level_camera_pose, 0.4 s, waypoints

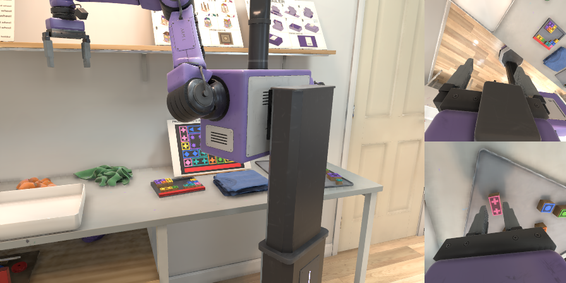R 489 474 1665, 0 100 0, 68 0 -73, 34. L -429 -13 948, 0 100 0, 72 0 69, 94. Base. Camera 526, 0 23 97, 100 0 0
R622618666500600500568500427034 L393497487500600500572500569094 B500500500

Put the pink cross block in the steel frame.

R622624666
